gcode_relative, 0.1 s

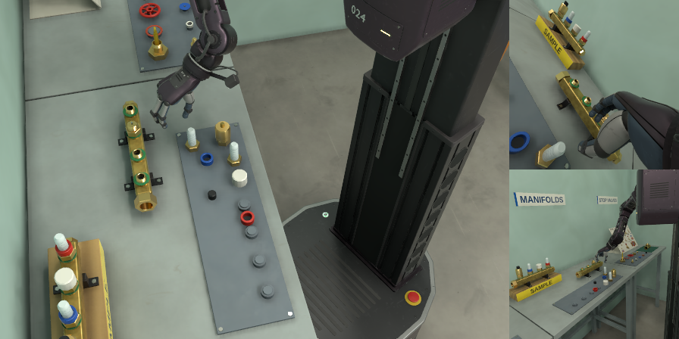R 352 -295 110, 13 -6 -99, 98 -12 14, 40, tips 12 13 105, 20 66 105, 5 65 105, -8 34 55, -18 33 50. Base. Camera 786 499 1123, -38 -46 -80, -77 63 0

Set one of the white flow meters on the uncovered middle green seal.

G91 G1 X-6.4 Y4.9 Z-5.1 A0.7 B1.9 C2.7 S40.1
